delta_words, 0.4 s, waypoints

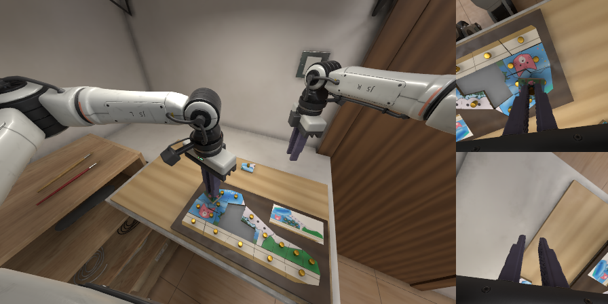R 230 367 399, 0 100 0, 0 0 -100, 24. L -46 385 261, -1 100 1, -78 -1 63, 11. Base. Camera 462, 0 67 75, 100 0 0

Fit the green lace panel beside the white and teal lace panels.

R right 0 L right 65 down 1 near 72 ccw 21 tipright 1 close 10 B500500500
